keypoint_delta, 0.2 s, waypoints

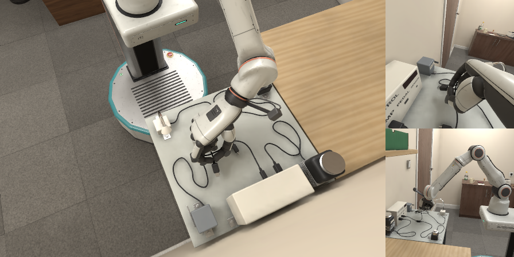R 67 684 182, 14 91 -40, -94 0 -33, 0, tips 25 65 154, 25 86 156, 9 62 96, -14 59 85, -31 57 77. Base. Camera 1537, 0 92 38, 100 0 0

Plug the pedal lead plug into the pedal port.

R538497503502499499502498498t501504498i501494498m500500498r500501498l501500499 B500500500
